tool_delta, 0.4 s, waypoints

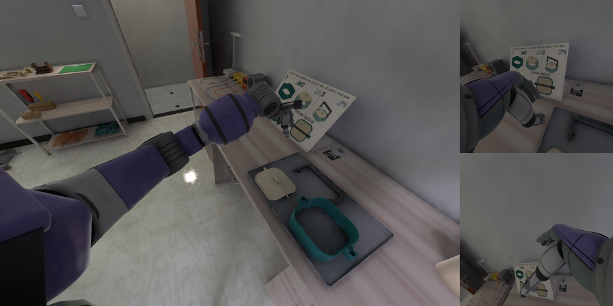R 325 -68 267, -31 42 85, 90 -16 40, 96, tips 15 -12 123, 21 106 124, 4 106 125, -13 107 122. L 218 340 484, 43 90 -2, -34 14 -93, 34, tips 15 -23 124, 24 -71 125, 6 -72 125, -10 -40 66. Base. Head 28 44. Camera 546, 0 69 72, 100 0 0

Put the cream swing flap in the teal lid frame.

R500500500 L477568551491483547499t500500500i500500500m500500500r500500499 B500500500
